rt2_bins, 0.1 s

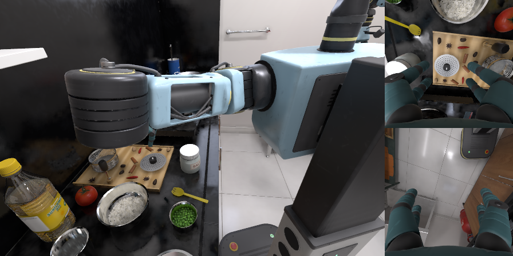R 331 -402 337, 0 0 -100, 0 100 0, 112, tips 19 -66 131, 19 66 131, -19 66 131, -19 -66 131. L 229 494 175, -1 0 -100, 24 97 0, 66, tips 19 40 125, 19 -42 128, -19 -42 128, -19 42 128. Base. Camera -300 404 535, 83 -16 -54, -22 -97 -5

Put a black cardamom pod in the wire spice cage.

0 128 128 128 128 128 128 0 128 128 128 128 128 128 128 128 128 128 128 128 123 124 110 128 127 123 165 128 127 127 128 131 126 128 131 126 128 125 126 128 128 128
